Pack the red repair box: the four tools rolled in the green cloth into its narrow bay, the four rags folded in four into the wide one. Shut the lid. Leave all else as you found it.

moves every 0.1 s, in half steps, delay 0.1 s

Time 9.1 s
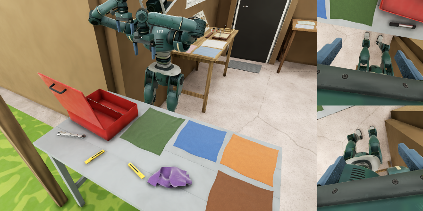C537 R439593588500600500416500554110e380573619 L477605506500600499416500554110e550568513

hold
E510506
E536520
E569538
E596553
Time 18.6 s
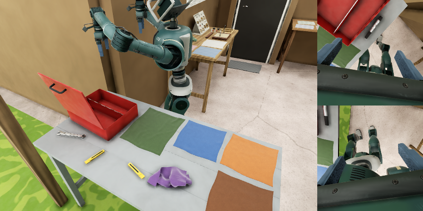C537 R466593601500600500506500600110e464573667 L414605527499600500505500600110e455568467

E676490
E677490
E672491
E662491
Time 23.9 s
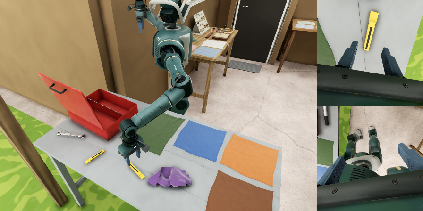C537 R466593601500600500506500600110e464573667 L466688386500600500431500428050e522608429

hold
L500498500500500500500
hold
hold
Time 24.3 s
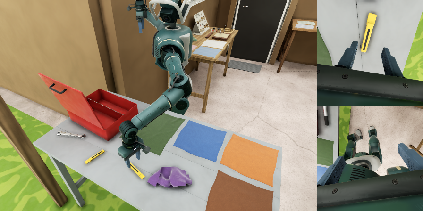C537 R466593601500600500506500600110e464573667 L466687386500600500431500427050e522608429

L505536504500502500497
L507572508500502500495
L507582508500502500500
L504570507
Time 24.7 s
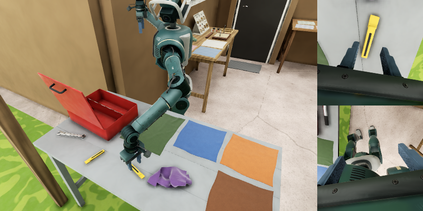C537 R466593601500600500506500600110e464573667 L467699387500600500430500428045e518608428

L504546502
L503524501e476494496
L500516500e481494500
L500514500e484498500
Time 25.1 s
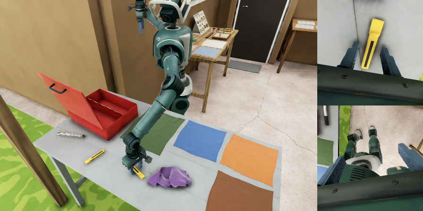C537 R466593601500600500506500600110e464573667 L468707387500600500430500428045e512607428

L500508500
hold
hold
L500500500
L500500500499500498493
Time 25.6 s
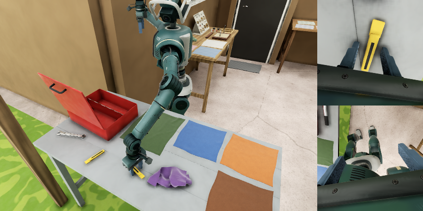C537 R466593601500600500506500600110e464573667 L468708387500600500430500429045e511607428

hold
L500500500500500500500
L500500500500500500493
hold
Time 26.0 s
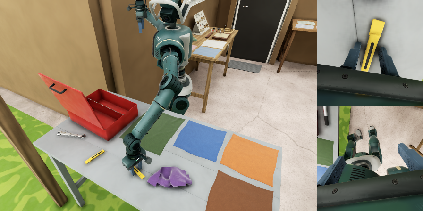C537 R466593601500600500506500600110e464573667 L468708387500600500430500429031e511607428

L498500501500500500493
hold
L500500500500500500493
hold
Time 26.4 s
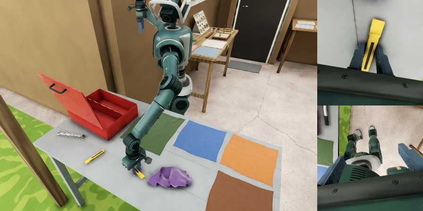C537 R466593601500600500506500600110e464573667 L468708387500600500430500429018e511607428

L500500500500500500493
hold
hold
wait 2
Re500502500 L504462514e539490500
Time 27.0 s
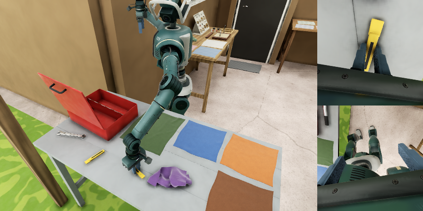C537 R466593601500600500506500600110e464573667 L468708387500600500430500429017e511607428

L509428530501498502500
L519436554500494500500
L522470583500492500500
L521492597502490499500
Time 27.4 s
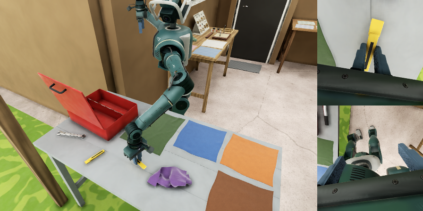C537 R466593601500600500506500600110e464573667 L471696399500600499433499426017e527603430

L523498600502488499500e552486513
L524500602502488499500e545488513
L524500602500488500500e538486512
L525502599502488499500e530488510
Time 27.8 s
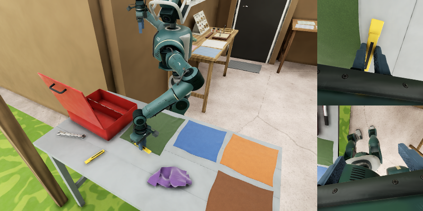C537 R466593601500600500506500600110e464573667 L475696420500600499439499421017e537599432

L525502599502488499500e524490509
L523502600502490499500e516494507
L522510594500490500500e507498503
L517536571500492500500
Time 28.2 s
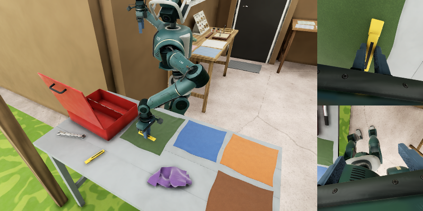C537 R466594601500600500506500600110e464573667 L480697441500600499446499416017e540598434

L510556543502494499500
L504550519
L500530504
hold
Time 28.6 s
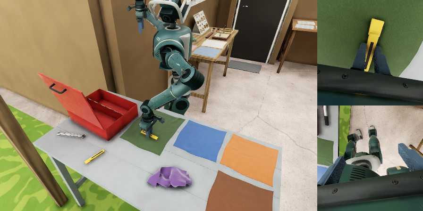C537 R466593601500600500506500600110e464573667 L481707447500600500448500415017e534600431

L502502499
hold
hold
L500500500498500501519
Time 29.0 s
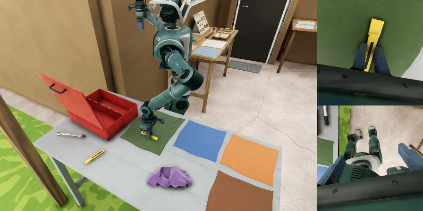C537 R466593601500600500506500600110e464573667 L482707447500600500448500415017e533600431

hold
L500500500500500500500
hold
hold
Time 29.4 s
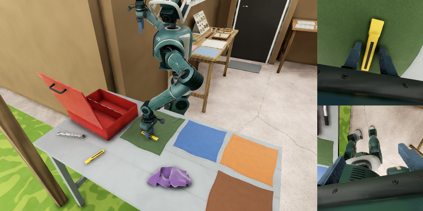C537 R466593601500600500506500600110e464573667 L482707447500600500448500415036e533600431

hold
L497456499500498500500
L493416492500494500500e555486521
L484414477500484500500e546492519
L471434459502472499503e521502508
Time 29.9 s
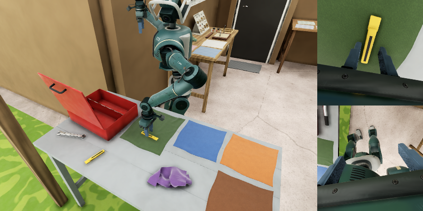C537 R466594601500600500506500600110e464573667 L480696446500600500451500413036e542598434

L462454448502466499500
L458464446500464500503
L460470449500464500500
L459472448500462500500
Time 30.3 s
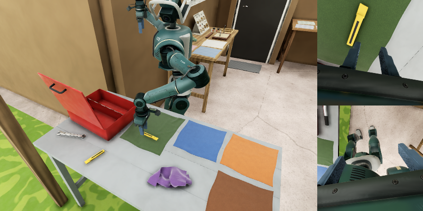C537 R466593601500600500506500600110e464573667 L472686435500600500474500403039e540599433

L461472447500462500500
L461472447500464500500
L459472448500464500503e473512490
L459474448500464500500e469514491
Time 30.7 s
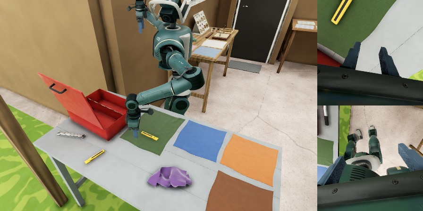C537 R466593601500600500506500600110e464573667 L464680424500600501502501400042e533601431

L457474449498464501500
L457474451499464498500
L449474454499462498500
L443478455500464500500
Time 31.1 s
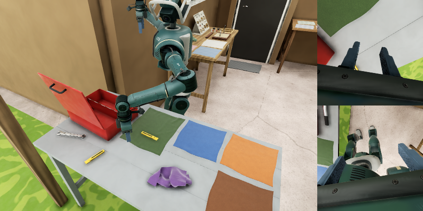C537 R466593601500600500506500600110e464573667 L455674413500600501529500404042e524603429

L434482460498464501503
L426484465498464501500
L413490475500466500500
L404496483500468500500
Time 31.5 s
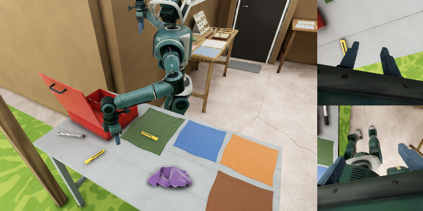C537 R466593601500600500506500600110e464573667 L440670404500600500554500416045e507604428

L398500489499470498500
L403500493497472499500
L440500497498482501500
hold
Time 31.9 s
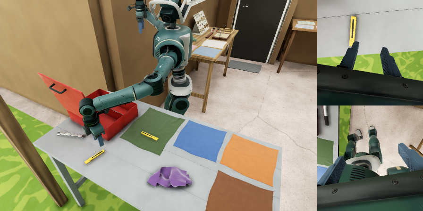C537 R466593601500600500506500600110e464573667 L419670402501600500571500429045e486607433

L501498497
hold
L497506502
L483532510500500500500
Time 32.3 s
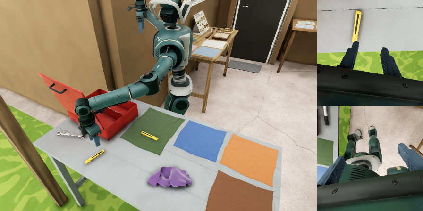C537 R466593601500600500506500600110e464573667 L419670402500600500571500430045e486607433

L470560520
L462574525
L463576524e449522524
L470580520500498500500
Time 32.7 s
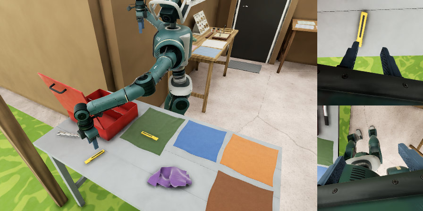C537 R466593601500600500506500600110e464573667 L412683406500600500571500430045e477611437

L478580513
L490584506
L497578502
L498552501
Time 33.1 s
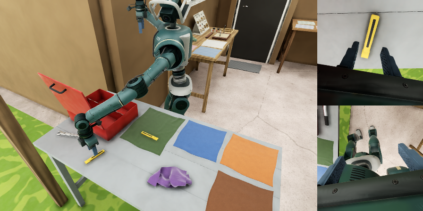C537 R466593601500600500506500600110e464573667 L408700409500600500572500431045e469620443

L500528500
L500516500
L500514500
hold
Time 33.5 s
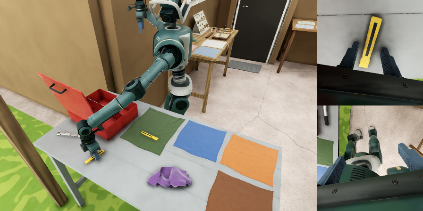C537 R466593601500600500506500600110e464573667 L408706409500600500572500431045e467623446

hold
hold
hold
L500500500500500500493
hold
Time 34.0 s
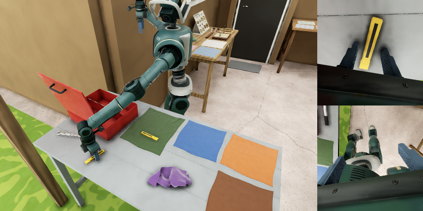C537 R466593601500600500506500600110e464573667 L408707409500600500572500430045e467624446

hold
L500500500500500500493
hold
L500500500500500500493
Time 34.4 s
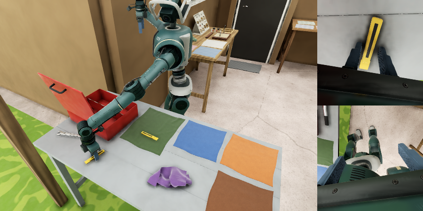C537 R466593601500600500506500600110e464573667 L408707409500600500572500430031e467624446

hold
L500500500500500500493
hold
L500500500500500500493
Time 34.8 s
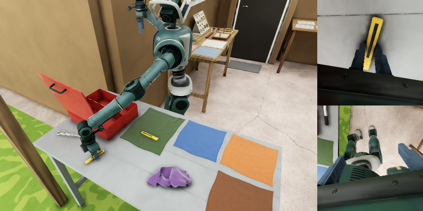C537 R466593601500600500506500600110e464573667 L408707409500600500572500430018e467624446

hold
hold
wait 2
L511460496500502500500
L530424491500506500500
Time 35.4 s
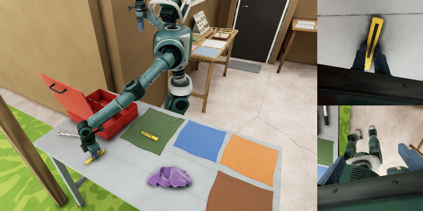C537 R466593601500600500506500600110e464573667 L408707409500600500572500430017e469621444

L559428490500518500500
L580460494500530500500
L586480495500536500500
L585490498502538499500
